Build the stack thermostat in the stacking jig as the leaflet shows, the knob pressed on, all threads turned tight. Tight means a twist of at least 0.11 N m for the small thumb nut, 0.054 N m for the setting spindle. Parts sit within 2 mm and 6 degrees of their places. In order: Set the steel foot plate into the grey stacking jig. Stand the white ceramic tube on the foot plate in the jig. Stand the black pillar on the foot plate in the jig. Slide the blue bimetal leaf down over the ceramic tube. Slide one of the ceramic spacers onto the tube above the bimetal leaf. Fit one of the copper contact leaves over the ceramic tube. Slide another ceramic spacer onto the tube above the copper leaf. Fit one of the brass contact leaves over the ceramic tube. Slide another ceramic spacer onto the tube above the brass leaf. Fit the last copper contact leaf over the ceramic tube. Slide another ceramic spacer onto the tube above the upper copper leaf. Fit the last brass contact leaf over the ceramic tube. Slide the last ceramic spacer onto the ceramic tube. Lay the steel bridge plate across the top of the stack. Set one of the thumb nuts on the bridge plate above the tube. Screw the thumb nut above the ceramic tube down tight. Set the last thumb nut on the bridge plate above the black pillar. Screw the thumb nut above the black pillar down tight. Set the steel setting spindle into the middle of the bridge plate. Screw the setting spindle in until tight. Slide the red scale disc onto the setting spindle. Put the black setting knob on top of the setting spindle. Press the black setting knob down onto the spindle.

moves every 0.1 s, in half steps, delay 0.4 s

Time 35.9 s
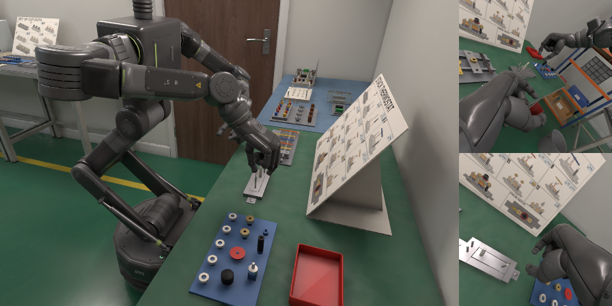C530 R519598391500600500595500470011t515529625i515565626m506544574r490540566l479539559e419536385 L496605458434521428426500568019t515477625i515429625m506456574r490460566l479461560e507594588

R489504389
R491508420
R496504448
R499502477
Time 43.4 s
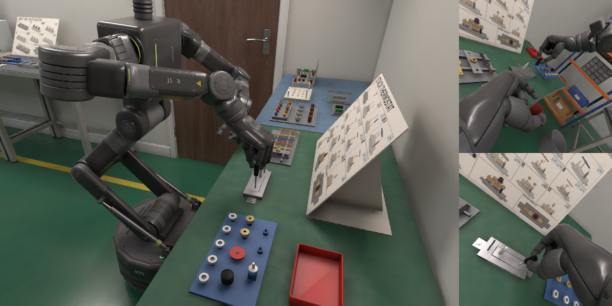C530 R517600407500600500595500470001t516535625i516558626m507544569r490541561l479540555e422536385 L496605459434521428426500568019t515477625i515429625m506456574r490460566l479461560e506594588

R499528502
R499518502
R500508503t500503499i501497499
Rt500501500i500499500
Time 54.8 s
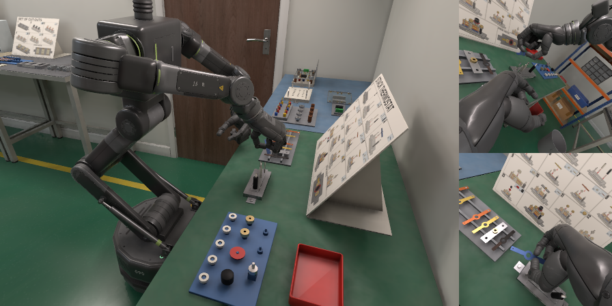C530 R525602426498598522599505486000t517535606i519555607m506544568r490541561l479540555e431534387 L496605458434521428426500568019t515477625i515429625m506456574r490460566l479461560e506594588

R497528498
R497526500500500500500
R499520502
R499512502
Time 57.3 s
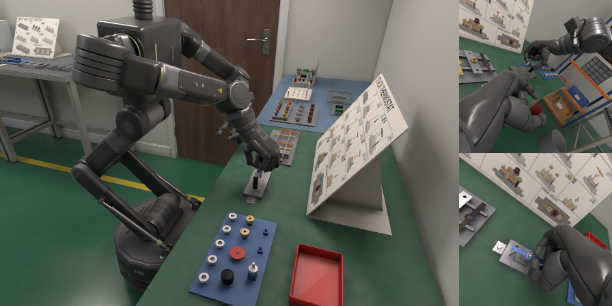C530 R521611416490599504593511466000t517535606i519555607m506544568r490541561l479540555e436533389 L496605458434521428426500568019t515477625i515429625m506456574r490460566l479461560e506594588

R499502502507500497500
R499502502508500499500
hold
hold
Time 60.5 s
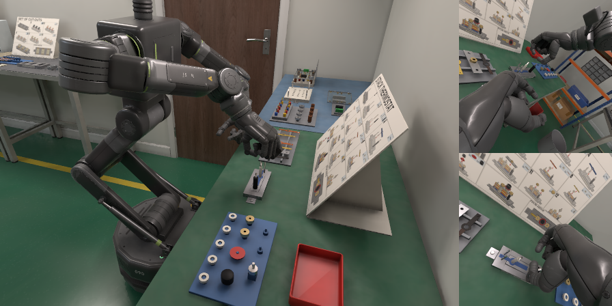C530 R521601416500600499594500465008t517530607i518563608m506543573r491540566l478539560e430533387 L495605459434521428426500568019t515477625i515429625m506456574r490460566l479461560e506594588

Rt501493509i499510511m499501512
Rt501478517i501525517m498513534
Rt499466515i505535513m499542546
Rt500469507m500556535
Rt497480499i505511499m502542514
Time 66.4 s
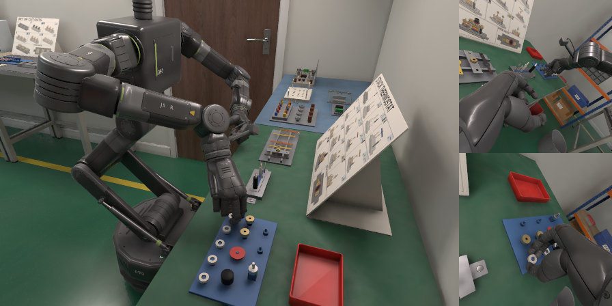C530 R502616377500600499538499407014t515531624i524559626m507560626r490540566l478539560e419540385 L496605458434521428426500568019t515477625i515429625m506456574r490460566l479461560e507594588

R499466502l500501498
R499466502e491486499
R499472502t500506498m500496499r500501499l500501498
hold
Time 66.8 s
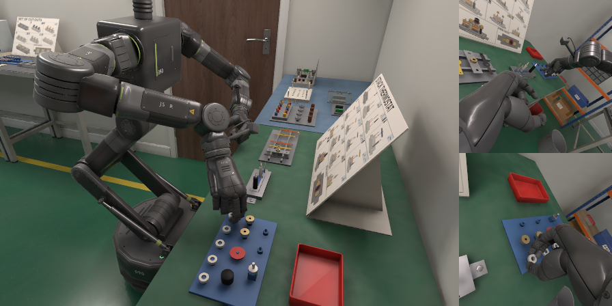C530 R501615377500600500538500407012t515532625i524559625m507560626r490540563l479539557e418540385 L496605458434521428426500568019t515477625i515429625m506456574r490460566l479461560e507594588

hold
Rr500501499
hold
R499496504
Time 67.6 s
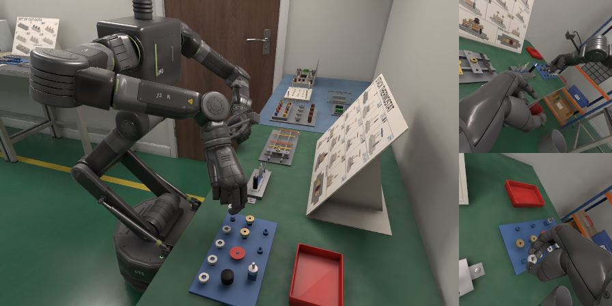C530 R501609377500600500538500407012t515532624i524559625m506559626r490541559l478540553e417538385 L496605459434521428426500568019t515477625i515429625m506456574r490460566l479461560e506594588

R536456580497452500500
R537464586496446502500
R540474588497442500500e524482508
R539482590497442500500
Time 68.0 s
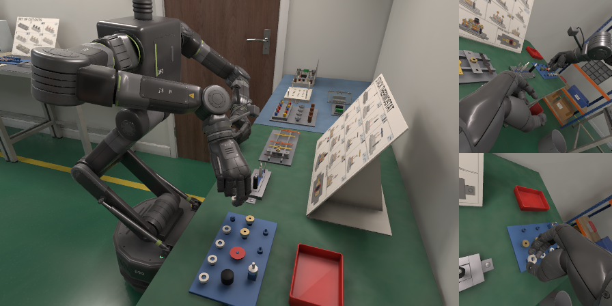C530 R505604384500600499550499413012t515532624i524559625m506559626r490541559l478540553e418537385 L496605458434521428426500568019t515477625i515429625m506456574r490460566l479461560e506594588

R539486592497442500500
R540490595498444503500
R537496589499452502500
R532502575499462502500e545492513
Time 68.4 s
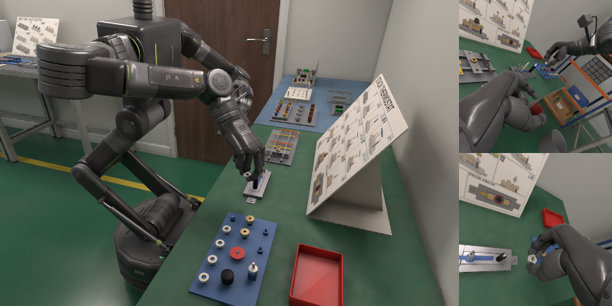C530 R513599400500600497578498437012t515532624i524559625m506559626r490541559l478540553e423534386 L496605459434521428426500568019t515477625i515429625m506456574r490460566l479461560e506594588

R521514552498478499500e533496509
R511526530500490500500e524502508
R503532512e513510502
R499530504e507512500
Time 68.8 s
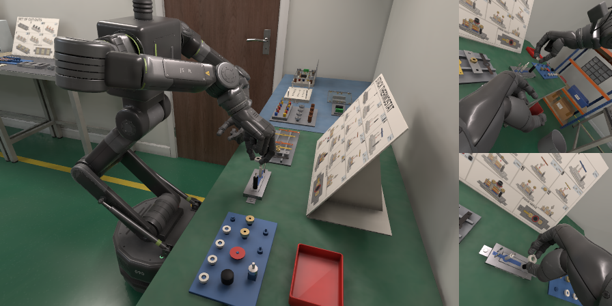C530 R520599417499600495594499465012t515532624i524559625m506559626r490541559l478540553e431532388 L496605459434521428426500568019t515477625i515429625m506456574r490460566l479461560e506594588

R499524502e503508500
R499518502
R499508502
hold
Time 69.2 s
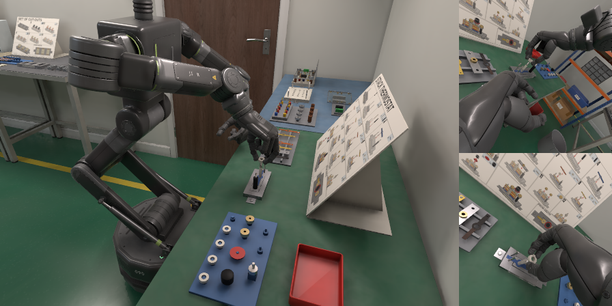C530 R522603420499600495595499470012t515532624i524559625m506559626r490541559l478540553e434533389 L496605459434521428426500568019t515477625i515429625m506456574r490460566l479461560e506594588

hold
hold
R499498504492500501500
R500500507485500504500
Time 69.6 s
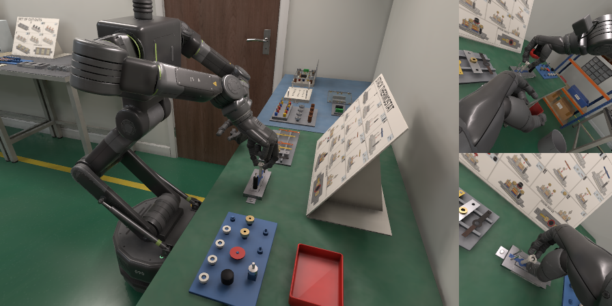C530 R522607420500600495595499469012t515532624i524559625m506559626r490541559l478540553e435534389 L496605459434521428426500568019t515477625i515429625m506456574r490460566l479461560e506594588

R500502510479500505500
R501502508481500506500
R500502507486500505500
hold
R497500500
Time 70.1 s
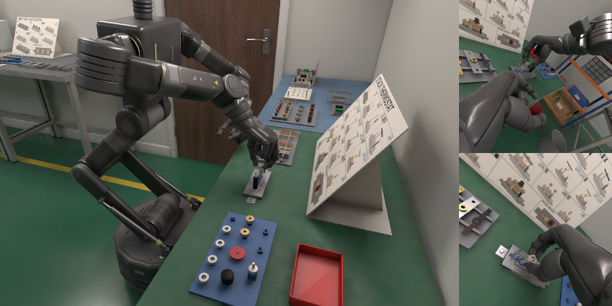C530 R522607420498599487595498470012t515532624i524559625m506559626r490541559l478540553e439533390 L496605459434521428426500568019t515477625i515429625m506456574r490460566l479461560e506594588

R497500498
R497500498501500498500
R497498498504500498500
R498498499511500495500
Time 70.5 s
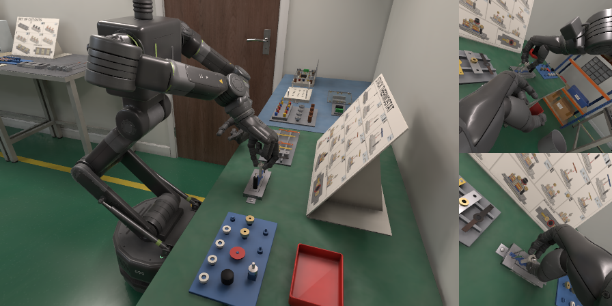C530 R522608421495598482595499470012t515532624i524559625m506559626r490541559l478540553e442533391 L496605459434521428426500568019t515477625i515429625m506456574r490460566l479461560e506594588

R498500499516500494500
R498500499516500494500
R497500500515500496500
R499498502510500497500
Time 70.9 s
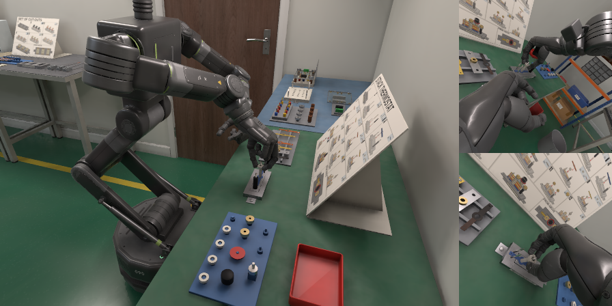C530 R521608420496599483595498470012t515532624i524559625m506559626r490541559l478540553e440533391 L496605459434521428426500568019t515477625i515429625m506456574r490460566l479461560e506594588

hold
hold
hold
hold
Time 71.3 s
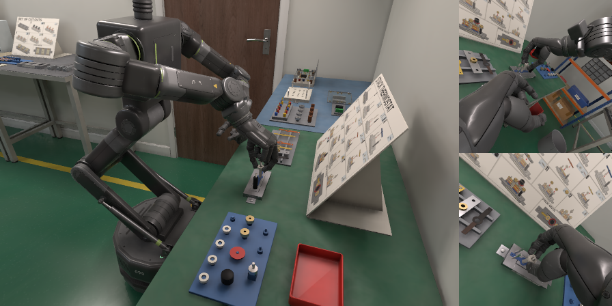C530 R521609420499600494595499469012t515532624i524559625m506559626r490541559l478540553e435535389 L496605458434521428426500568019t515477625i515429625m506456574r490460566l479461560e506594588

hold
R498498503
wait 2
R499508502
R499516502
R499524502
R499524502
R498522503
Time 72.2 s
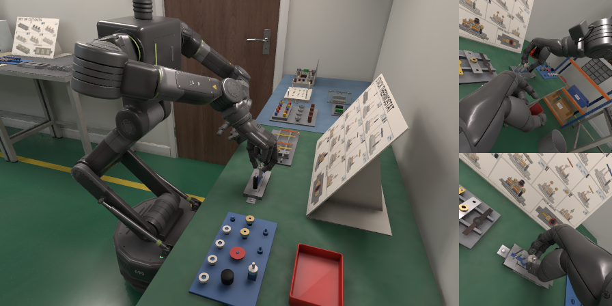C530 R521609420500600495595499469012t515532624i524559625m506559626r490541559l478540553e435536388 L496605459434521428426500568019t515477625i515429625m506456574r490460566l479461560e506594588

R498514503t499505499i499499500m500497499e506500502
Rt500502500i500499500m500499500
Rt500499500i500501500m500501500
Rt500499500m500501500
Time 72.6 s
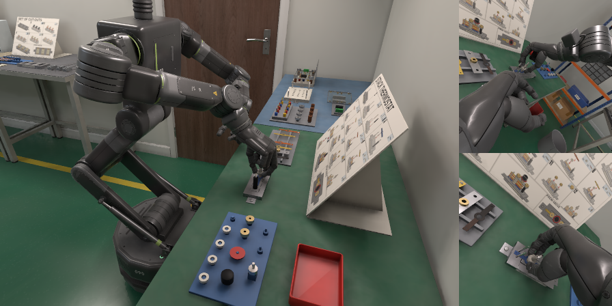C530 R521615420500600495595499469012t515532624i524559625m506559626r490541559l478540553e436538389 L496605458434521428426500568019t515477625i515429625m506456574r490460566l479461560e507594588

R499496502t500498500i500502500m500502500
R499488502t500498500i500503500m500503500
R499474502t500495500i500507500m500508500r500500501l500500501
R499448502506500499500t500497500m500506499r500499503l500500503
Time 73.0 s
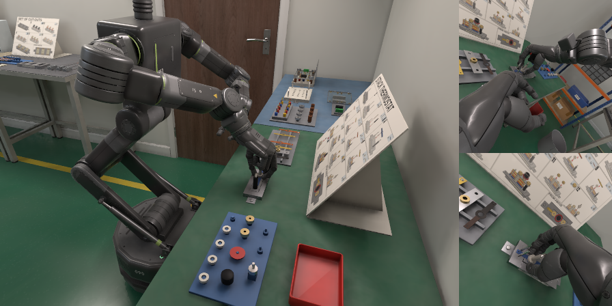C530 R521615420500600495595499469014t515530625i524559625m506560626r490541559l478540553e437538389 L496605459434521428426500568019t515477625i515429625m506456574r490460566l479461560e506594588

R499428502508500499500r500499505
R499426502508500499500r500499505l500500503
R499440502r500500502
R499466502r500500502l500500502
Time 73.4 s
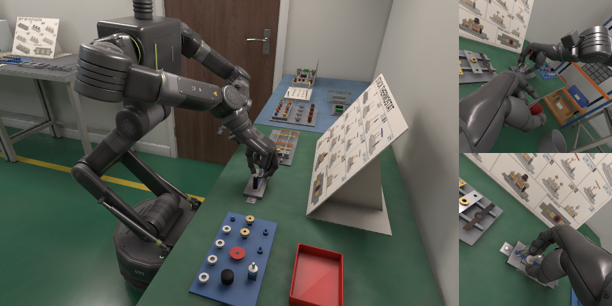C530 R521611420500600496595499469025t515526625i524566625m506567626r490541560l478540555e435536388 L496605459434521428426500568019t515477625i515429625m506456574r490460566l479461560e506594588

R500484503502500501500
R499496502l501499502
hold
hold
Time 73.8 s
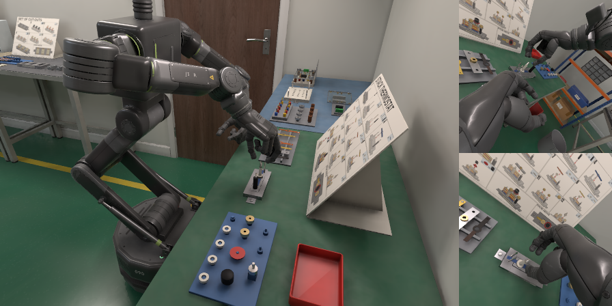C530 R521600420501600500595499469026t515526625i524567625m506568625r490540565l478540558e432533388 L496605459434521428426500568019t515477625i515429625m506456574r490460566l479461560e506594588

Rt500499500i500502501m500499500
Rt500491501i499512502m499491494
Rt500478502i497525502m499479477
Rt500468499i495531498m500479462
Rt501472497i495525496m502489461
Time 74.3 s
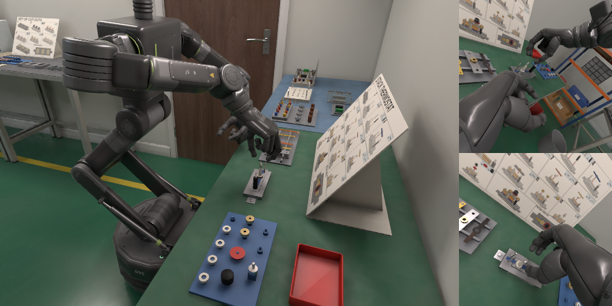C530 R521600420500600500595500469026t515526625i524567625m506568625r490540566l479539560e432533388 L496605458434521428426500568019t515477625i515429625m506456574r490460566l479461560e507594588

Ri494513496m501497479
Rt500493498m500498492
Rm500499495
hold
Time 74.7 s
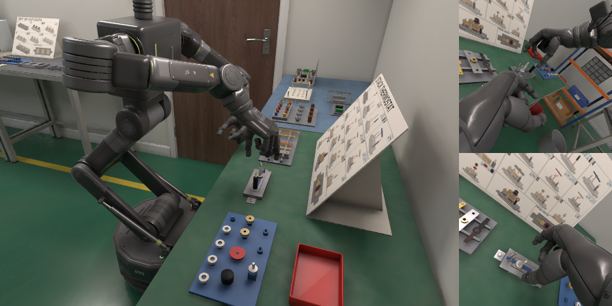C530 R521600420500600500595500469057t515499626i520597626m506544592r490540566l479539560e432533388 L496605459434521428426500568019t515477625i515429625m506456574r490460566l479461560e506594588

Rm500501497
R501496506498498499500t500508502i500490502
R503496512498496499500t500514501i500484501
R508496523500490500500t500515499i500484495e511490505
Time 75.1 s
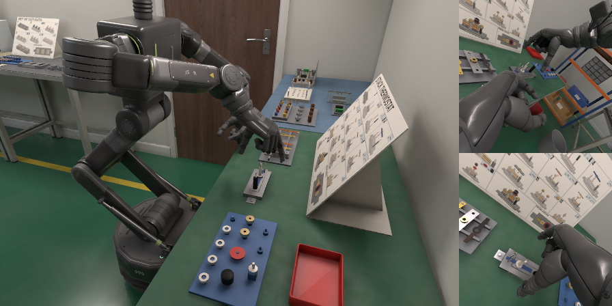C530 R521600420500600500595500469071t515488623i515605623m506543576r490540566l479539560e432533388 L496605458434521428426500568019t515477625i515429625m506456574r490460566l479461560e506594588

R516496536500482500500t500511495i500487488
R524496549500472500500t500509490i501488484
R529496563500464500500t501511485i502490489
R531496567500458500500t501510487i502490495
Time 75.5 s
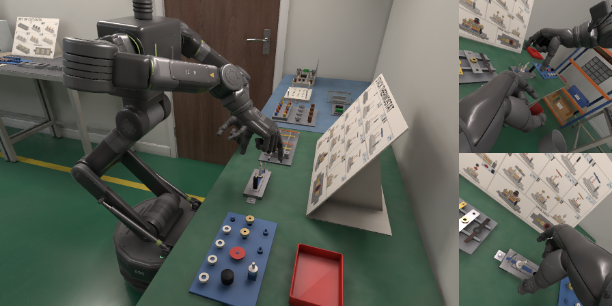C530 R522600421500600500596500471054t515499625i515592625m506544574r490540566l479539560e433532388 L496605458434521428426500568019t515477625i515429625m506456574r490460566l479461560e506594588

R531494567500454500500t501512492i501491499e540490519
R529494563500454500500t501510497i501489500e539490518
R527494562501454498500t501511499i500495500e538492520
R527496559501454498500i501496500
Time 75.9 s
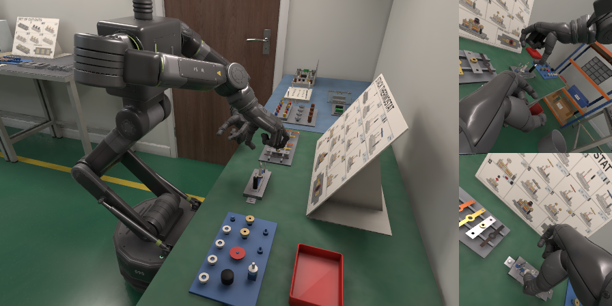C530 R527599430500600500599500490031t516514611i517575608m506544574r490540566l479539560e440531391 L496605459434521428426500568019t515477625i515429625m506456574r490460566l479461560e506594588

R525496558501454498500t500505500i500498500
R525496555500454500500t499495500i500498499
R526494556498454499500t500495500i500499500
R526496556498454499500t500502500
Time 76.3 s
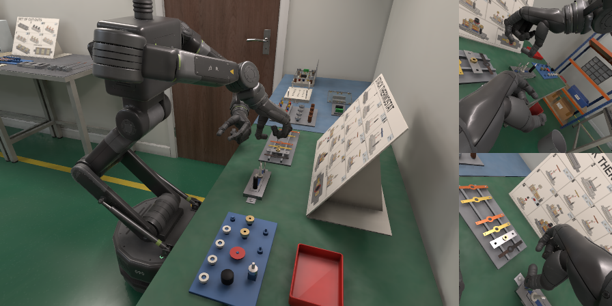C530 R532599441500600500599500516014t517525606i517565608m506544574r490540566l479539560e445530393 L496605459434521428426500568019t515477625i515429625m506456574r490460566l479461560e506594588

R525496558501452498500t501504500
R523496556500452500500t501504500
R527496559500452500500t500501499i500498499r500500499l500500499
R527496559498454499500t500499500i500500499r499500500l500499500
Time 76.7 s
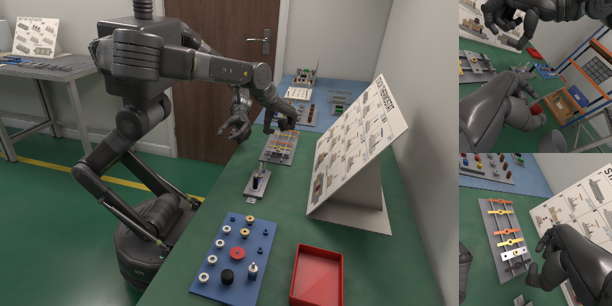C530 R538599453500600500587500549013t517525606i518563608m506544574r490540566l479539560e455532399 L496605459434521428426500568019t515477625i515429625m506456574r490460566l479461560e506594588

R523498554501458498500t500500501i500501500l500499500e548526540
R519502546501464498500t500501500i500501500l500500501e544522539
R514510532500470500500e531520532
R508520520498474499500t500501500
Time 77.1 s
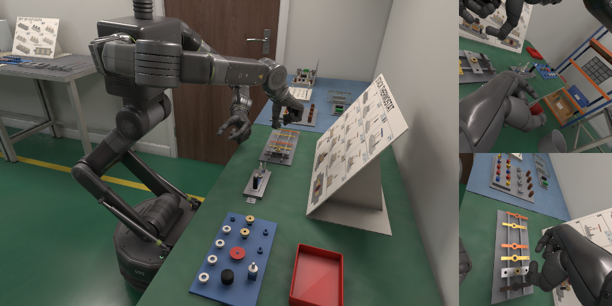C530 R543598463500600500568500573008t518530606i518562608m506544574r490540566l479539559e465538405 L496605459434521428426500568019t515477625i515429625m506456574r490460566l479461560e506594588

R503538510500474500500
R499548504500474500500r501500500
R499542502500480500500
R499526502501486498500
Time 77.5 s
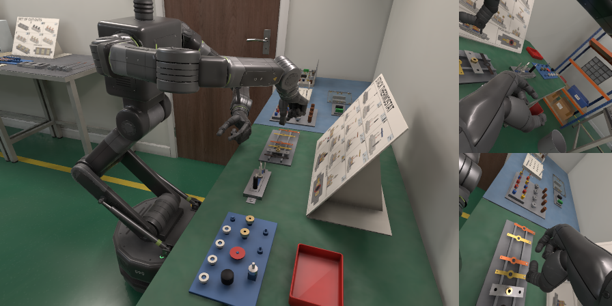C530 R547599471500600500551500586008t518530606i518563607m506544574r490540566l479539560e470540410 L496605459434521428426500568019t515477625i515429625m506456574r490460566l479461560e506594588

hold
R497502500
hold
hold
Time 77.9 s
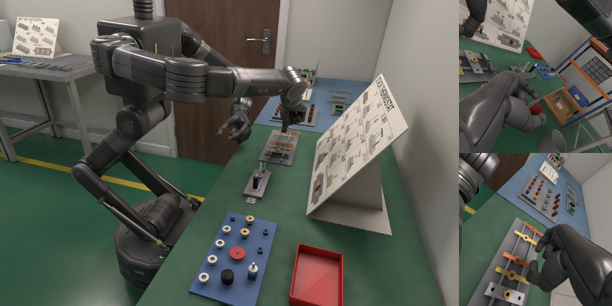C530 R547608472500600500536500593008t518531607i518563607m506544574r490540566l479539560e474548414 L496605459434521428426500568019t515477625i515429625m506456574r490460566l479461560e506593588

hold
hold
R498496499
hold
R498496499
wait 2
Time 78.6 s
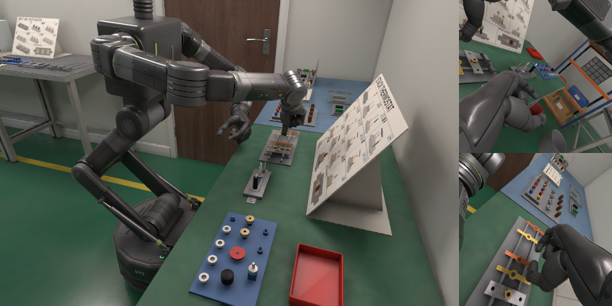C530 R547609472500600501534499594008t518531607i518563607m506544574r491540566l479539560e474549414 L496605459434521428426500568019t515477625i515429625m506456574r490460566l479461560e506593588

R500510500
R500522500
R499534502497500500500
R499538502
R497538500
R497532500e502514504
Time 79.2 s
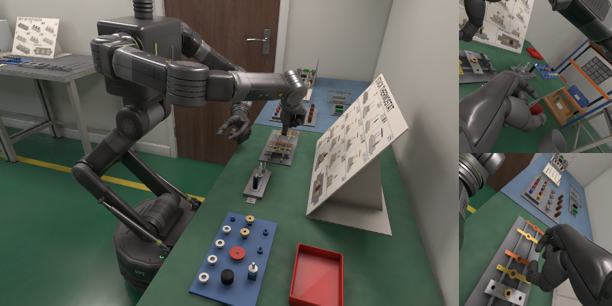C530 R548610472500600501534499594008t518531607i518563607m506544574r491540566l479539560e474550414 L496605459434521428426500568019t515477625i515429625m506456574r490460566l479461560e506593588

R499522502e499508502
R499514502t500502500i500498501e500504503
R499506502t500505500i500495501
R499502502i500495500
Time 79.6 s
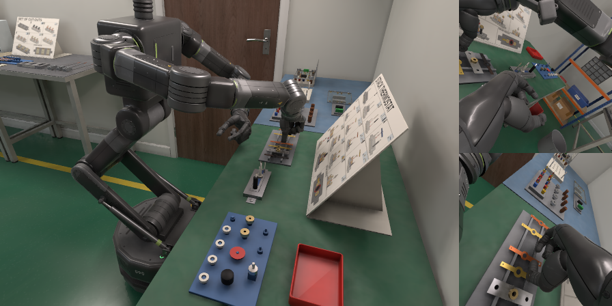C530 R548616471500600500534500594008t518531607i518563607m506544574r491540566l479539560e474553415 L496605459434521428426500568019t515477625i515429625m506456574r490460566l479461560e506593588

Ri501494500
Ri501494500
Rt500501500i501494500
R497498500t500499499i500499499l500500499
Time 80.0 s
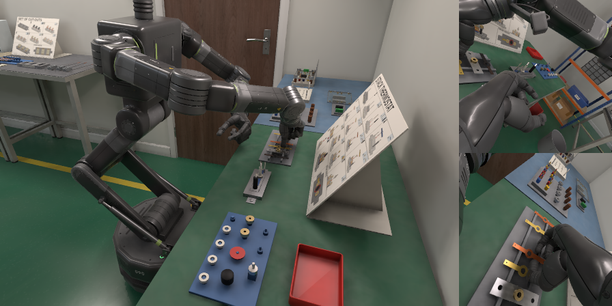C530 R548620472500600500534500594003t518534607i518560609m506544574r491540566l479539560e474554416 L496605459434521428426500568019t515477625i515429625m506456574r490460566l479461560e506594588

Rt500500498i500499498m500500498r500500497l500500498
Rt500503498i500497498m500500497l501500497
Rm500500497r500500497
Rm500500497r499501498l500501498
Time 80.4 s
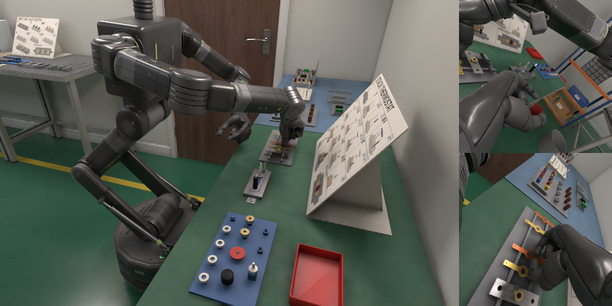C530 R548620472500600500534500594000t518535607i519555609m506544574r491540566l479539560e474554416 L496605459434521428426500568019t515477625i515429625m506456574r490460566l479461560e506594588

R499492502t501502500m500500497r499501498l500501498
R499486502
R499476502
R497468500
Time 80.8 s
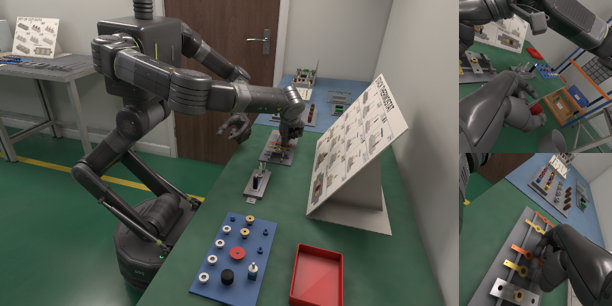C530 R547620472500600500534500594000t517535606i519554608m506544571r491540563l479539557e474554416 L496605459434521428426500568019t515477625i515429625m506456574r490460566l479461560e506594588

R497466500
R497470500
R499480502
hold
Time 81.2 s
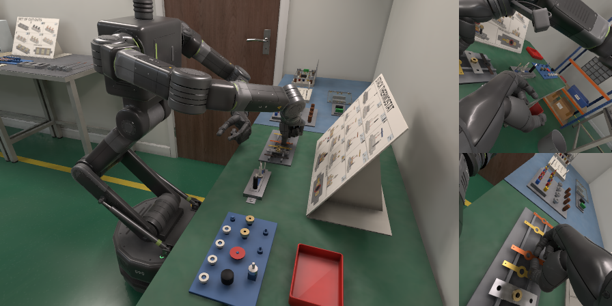C530 R548618472500600500534500594000t517535607i519554608m506544568r490541561l479540555e474553415 L496605459434521428426500568019t515477625i515429625m506456574r490460566l479461560e506594588

hold
hold
R494490491500506500500
R486482478502514501500
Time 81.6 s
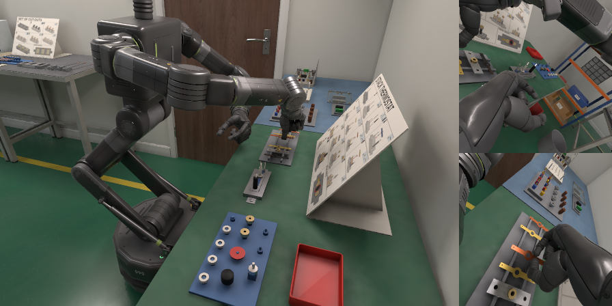C530 R547613472500600500534500594000t517535607i519554608m506544568r490541561l479540555e474551415 L496605459434521428426500568019t515477625i515429625m506456574r490460566l479461560e506594588

R479470458502528501500e461470455
R471466445502540504500e453460446
R470464436502552504500
R466470434502558504500
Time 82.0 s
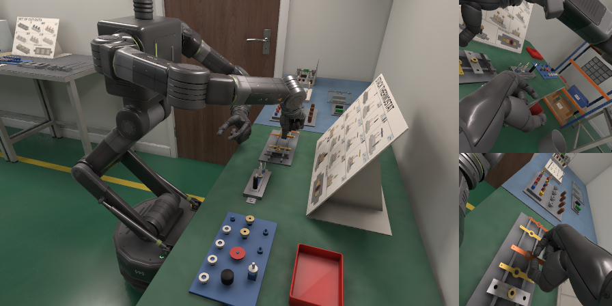C530 R547611470500600500538500593000t517535607i519554608m506544568r490541561l479540555e472550413 L496605459434521428426500568019t515477625i515429625m506456574r490460566l479461560e506594588

R468474435502560504500
R468482435501560506500
R468488438503558507500e448460470
R468492438501560506500
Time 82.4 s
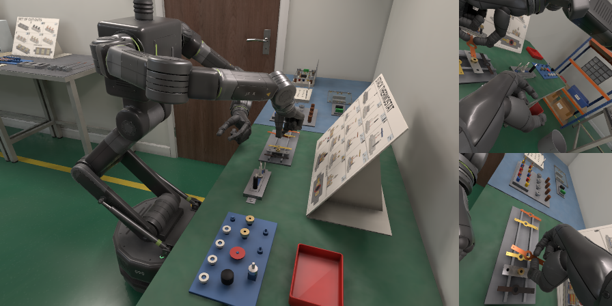C530 R542606460498600501560500580000t517535607i519554608m506544568r490541561l479540555e465544405 L496605459434521428426500568019t515477625i515429625m506456574r490460566l479461560e506595588

R470492436501560506500
R470494436501560506500
R468494435504560505500
R466494434502560504500
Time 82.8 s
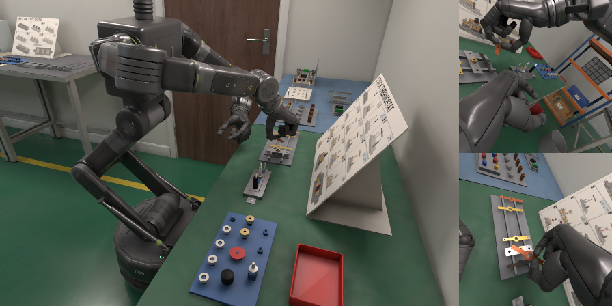C530 R536603447496600504586502551000t517535607i519554608m506544568r490541561l479540555e453536397 L496605459434521428426500568019t515477625i515429625m506456574r490460566l479461560e506595588

R464492430501560506500e451488482
R464494427501560506500
R466494431501554506500
R467502439501544506500
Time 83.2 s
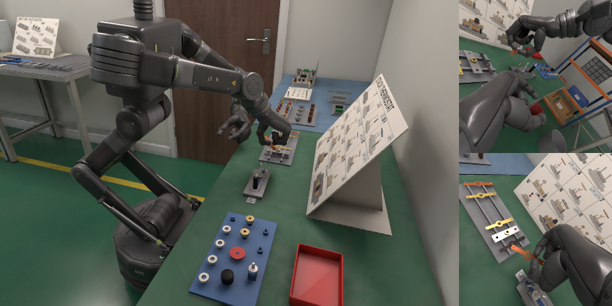C530 R529603433495600508600504509000t517535607i519554608m506544568r490541561l479540555e441532391 L496605459434521428426500568019t515477625i515429625m506456574r490460566l479461560e506595588

R477510454500530503500
R485522472499516502500
R493530490499506502500
R497530498
